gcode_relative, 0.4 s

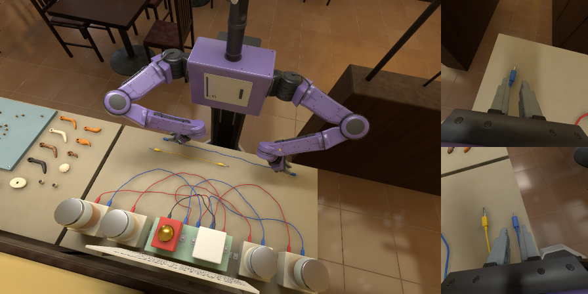R 245 -250 59, -6 -70 -71, -100 9 0, 21. L 286 370 60, -2 71 -71, 100 4 0, 21. Base. Camera 745 72 993, -47 -6 -88, -21 98 5

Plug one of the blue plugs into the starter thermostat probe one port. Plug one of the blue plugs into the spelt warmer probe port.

T1 G91 G1 X-2.1 Y0.0 Z-3.5
T2 G91 G1 X-2.2 Y1.9 Z-5.1
